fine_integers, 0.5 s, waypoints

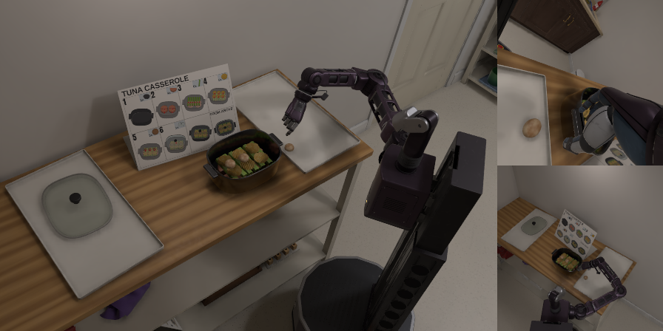R 464 -185 126, 30 3 -95, -12 99 0, 33, tips 13 8 104, 12 71 106, 5 37 62, -9 34 56, -18 32 50. Base. Camera 209 1154 1398, 19 -64 -74, -93 -35 6
46360,-18489,12624,-1718,28268,202,3277,1251,825,10448,1217,7069,10571,548,3656,6203,-866,3398,5552,-1797,3249,4983,0,0,0

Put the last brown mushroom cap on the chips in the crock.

45403,-19942,7908,-2622,28249,394,3305,1261,795,10449,1219,7088,10571,549,3656,6213,-874,3419,5547,-1753,3240,4960,3,2,-3
